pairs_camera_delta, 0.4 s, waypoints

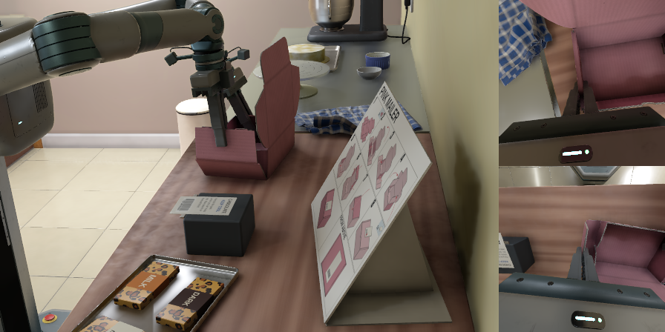R -61 -58 1486, 14 93 33, 32 -36 87, 3. L 10 -93 1767, 46 86 21, -33 38 -86, 9. Base. Camera 619, -6 -92 -38

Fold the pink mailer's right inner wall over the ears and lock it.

R: position x=+13 y=-27 z=+35 rotation rx=+1.2 ry=-0.3 rz=-0.5 grip=+2 | L: position x=+1 y=+8 z=+2 rotation rx=-0.3 ry=-0.1 rz=+0.1 grip=-8 | base forward=+0 left=+0 turn_left=+0.0
